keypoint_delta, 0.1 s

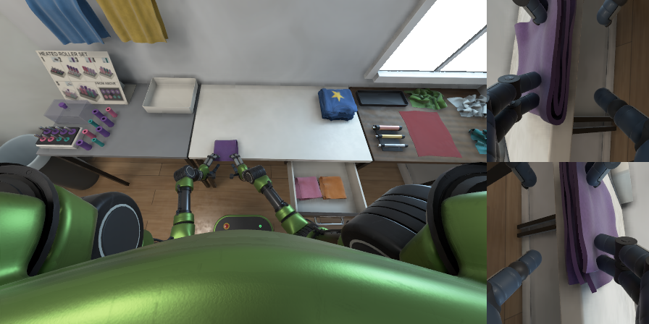R -60 863 391, -53 39 75, 0 -89 45, 52, tips 0 -35 146, 12 33 147, -12 35 147. L -154 864 391, 53 39 75, 0 89 -46, 52, tips 0 35 146, 12 -34 147, -12 -35 147. Base. Head 0 66. Camera 1640, 0 91 41, 100 0 0

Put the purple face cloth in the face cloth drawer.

R500495502501492504501508496t500505500i500495500m500495500 L500495502501492504501508496t500495500i500505500m500505500 B500500500
